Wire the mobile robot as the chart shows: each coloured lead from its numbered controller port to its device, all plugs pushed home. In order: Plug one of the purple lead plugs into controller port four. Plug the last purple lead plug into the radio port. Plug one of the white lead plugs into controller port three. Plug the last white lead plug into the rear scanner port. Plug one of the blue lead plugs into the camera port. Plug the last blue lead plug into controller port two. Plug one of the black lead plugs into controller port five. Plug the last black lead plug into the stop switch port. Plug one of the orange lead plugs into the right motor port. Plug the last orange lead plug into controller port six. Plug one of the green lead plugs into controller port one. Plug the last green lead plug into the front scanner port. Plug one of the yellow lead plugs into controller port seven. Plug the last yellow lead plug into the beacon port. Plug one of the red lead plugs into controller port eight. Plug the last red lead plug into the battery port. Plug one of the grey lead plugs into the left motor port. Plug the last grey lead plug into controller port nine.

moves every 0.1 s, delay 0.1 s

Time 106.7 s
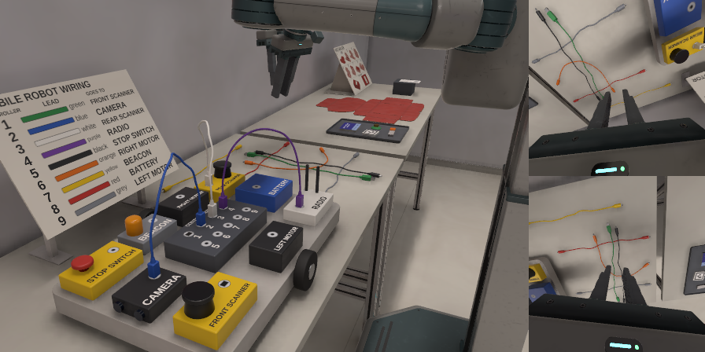C523 R515575612506600494569500572025e587503655 L517573562479596519432499427026e503506469

R498538503509490512500 L556532503496490494500e503516542
R498539503510491512500 L556531503495491494500e504520543
R498538503510492514500 L556531503495492493500e505521542
R498537502511494516500 L557531503495493493500
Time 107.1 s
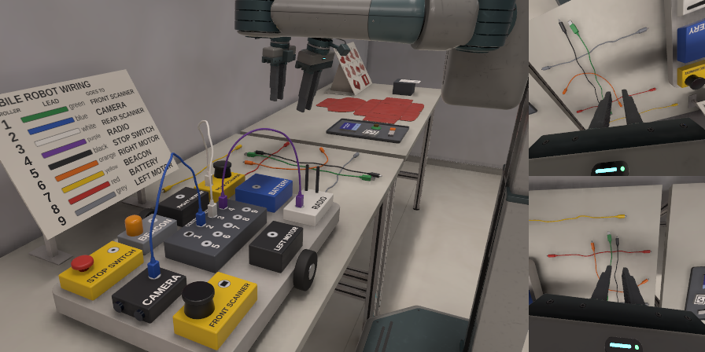C523 R514588614493600505560500580025e589507657 L536584563483598512441500420025e504512483

R498537502511495517500 L557531503495495492500
R497535502512496518500 L557530503495496491500
R497536502512496519500 L557530503495497491500
R498536502512497519500 L557530503495497491500
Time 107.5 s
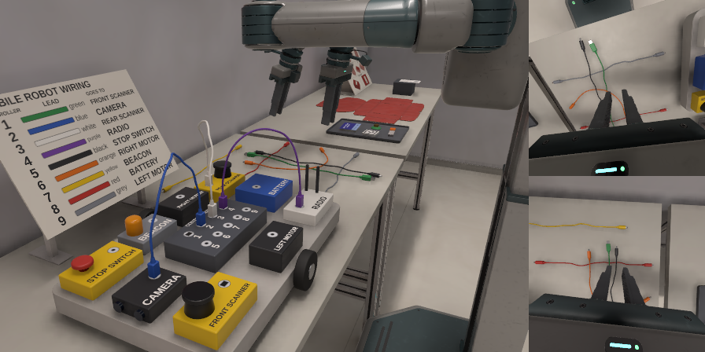C523 R513603615472594519554499584025e590515659 L557596565492600504447500415025e507523500

R498536502512497520500 L557530503495497491500
R497535502512497520500 L557530503495497491500
R497536502511496520500 L557530503495497491500
R497535502511496519500 L556529503495497491500
